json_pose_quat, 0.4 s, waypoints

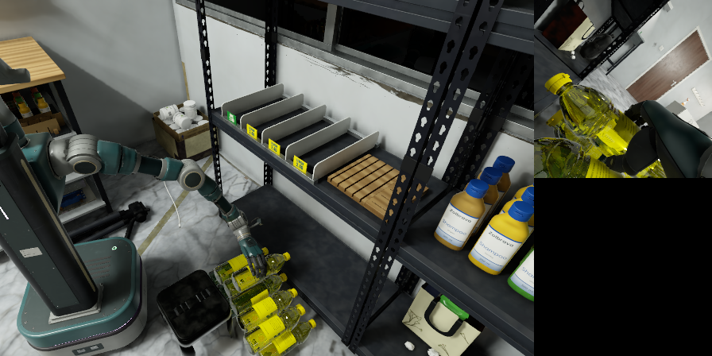R -106 -671 193, -51 2 -86, -82 -31 48, 64, tips 17 8 125, 21 87 126, 4 87 125, -13 88 121, -27 86 110. Base. Camera -889 -469 1360, 74 -22 -64, -27 -96 1
{"arm": {"position": [-0.106, -0.671, 0.193], "rotation": [0.148, 0.778, -0.570, -0.218], "gripper": 0.064, "thumb": [0.017, 0.008, 0.125], "index": [0.021, 0.087, 0.126], "middle": [0.004, 0.087, 0.125], "ring": [-0.013, 0.088, 0.121], "little": [-0.027, 0.086, 0.110]}, "base": [0.000, 0.000, 0.000]}

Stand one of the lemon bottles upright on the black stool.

{"arm": {"position": [-0.093, -0.687, 0.272], "rotation": [0.251, 0.747, -0.597, -0.149], "gripper": 0.050, "thumb": [0.017, 0.046, 0.117], "index": [0.021, 0.073, 0.126], "middle": [0.004, 0.075, 0.123], "ring": [-0.012, 0.082, 0.121], "little": [-0.028, 0.089, 0.109]}}
